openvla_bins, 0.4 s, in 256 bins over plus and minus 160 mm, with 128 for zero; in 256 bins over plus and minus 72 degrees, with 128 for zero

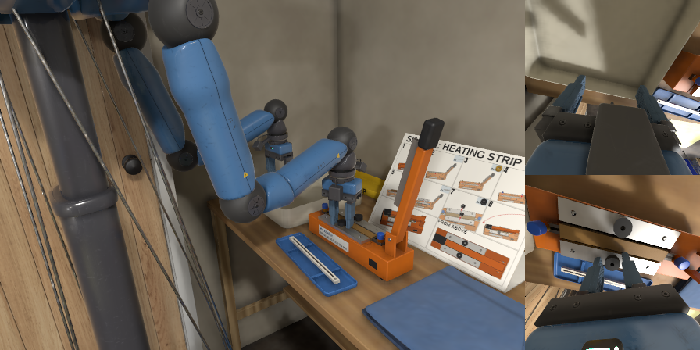R 217 125 1010, 8 94 34, 80 14 -58, 34. L 60 8 1247, 8 94 34, 53 25 -81, 94. Base. Camera 1347, -8 -94 -34

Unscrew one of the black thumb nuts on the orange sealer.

128 128 127 128 128 128 41 128 128 128 128 128 128 255 128 128 128
